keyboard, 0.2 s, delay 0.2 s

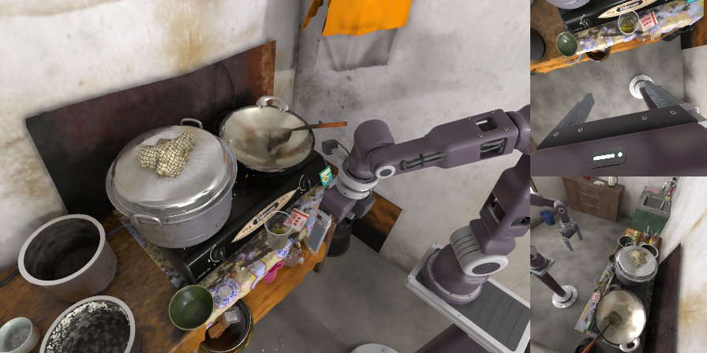R 152 600 388, -8 100 2, 72 5 69, 110. Camera 1021, 1 75 66, 100 -1 0

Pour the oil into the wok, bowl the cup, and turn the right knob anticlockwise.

> a9 f39 w20 i2 e1 j3
